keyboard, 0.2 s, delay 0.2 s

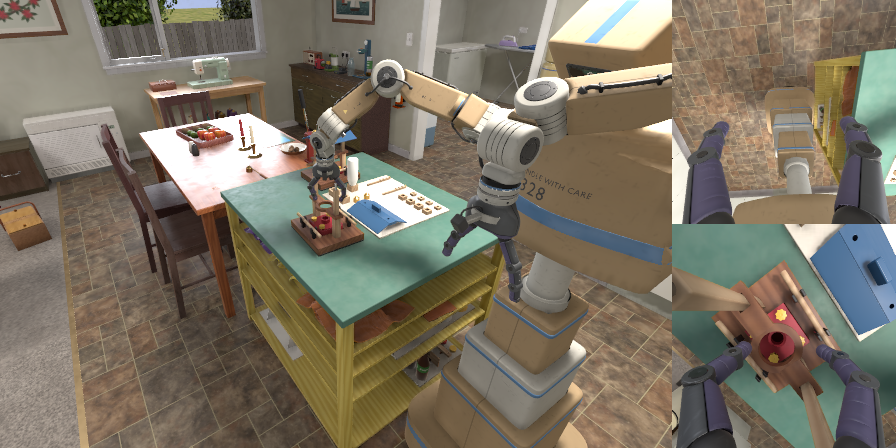R -38 614 1154, 3 98 17, 99 -1 -13, 76, tips 0 -46 146, 0 46 146. L 250 424 511, 0 100 0, -53 0 85, 126, tips 0 75 146, 0 -74 147. Base. Camera 768, -1 53 85, 100 2 0

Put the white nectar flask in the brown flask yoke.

R> d23 r5 w35 i2 q5 x10 thumb 0 3 0 index 0 -4 -1
